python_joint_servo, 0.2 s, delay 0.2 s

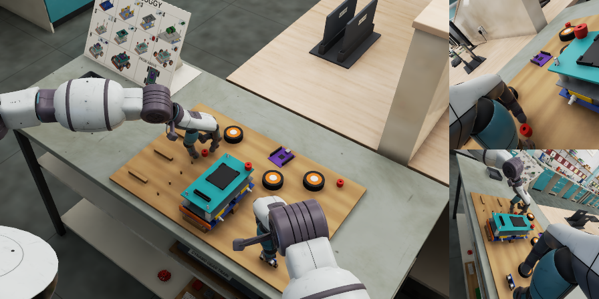R joints 149 72 -83 122 103 -72 9, 632 -249 990, 0 0 -100, 72 69 0, 13, tips 21 34 153, 23 81 155, 8 54 93. L joints 136 46 -96 94 76 -52 31, 900 148 801, 3 -2 -100, -91 42 -4, 18, tips 21 -31 153, 23 -85 155, 8 -54 93. Torso joints 197. Base. Camera 111 -545 1905, 54 42 -72, 61 -79 0
right.servo_j([2.607, 1.261, -1.441, 2.128, 1.805, -1.253, 0.162])
right.gripper.move(0.013)
right.move_thumb(0.021, 0.034, 0.153)
right.move_index(0.023, 0.081, 0.155)
right.move_middle(0.008, 0.054, 0.093)
left.servo_j([2.377, 0.795, -1.677, 1.648, 1.322, -0.916, 0.534])
left.gripper.move(0.018)
left.move_thumb(0.021, -0.031, 0.153)
left.move_index(0.023, -0.085, 0.155)
left.move_middle(0.008, -0.054, 0.093)
torso.move(0.197)
base.move(0.000, 0.000, 0.000)

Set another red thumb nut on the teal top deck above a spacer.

right.servo_j([2.607, 1.260, -1.442, 2.126, 1.805, -1.253, 0.162])
right.move_thumb(0.022, 0.034, 0.153)
left.servo_j([2.371, 0.796, -1.679, 1.648, 1.315, -0.910, 0.536])
left.gripper.move(0.012)
left.move_thumb(0.021, -0.035, 0.153)
left.move_index(0.023, -0.080, 0.155)
